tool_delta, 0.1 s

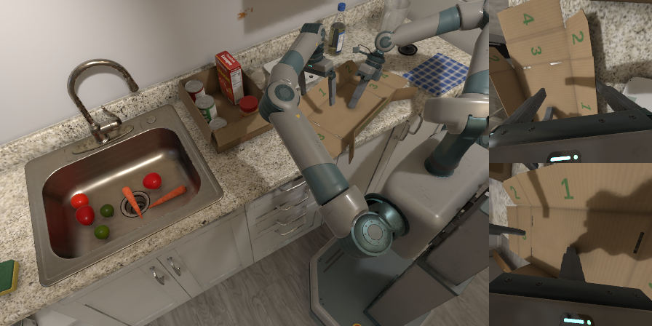R 363 948 959, -37 86 -36, 61 52 60, 0. L 217 895 961, 14 98 -14, -69 20 69, 128. Base. Camera 1113, -7 81 59, 100 8 0

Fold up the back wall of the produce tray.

R499510515498500500501 L498455492496500501500 B500500500
